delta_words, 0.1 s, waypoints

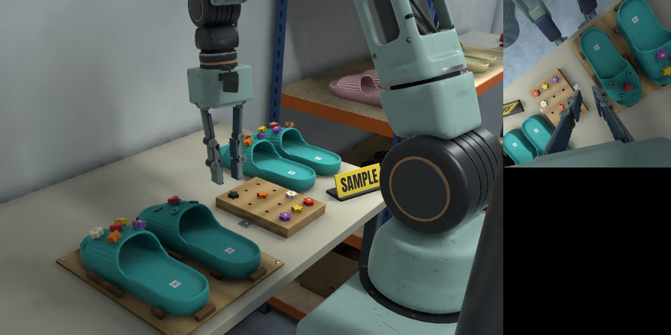R -25 419 889, 10 99 -13, -86 2 -52, 27. Base. Camera 535, 2 42 91, 100 -5 0

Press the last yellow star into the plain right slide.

R right 26 down 3 away 8 tipaway 1 cw 5 B500500500
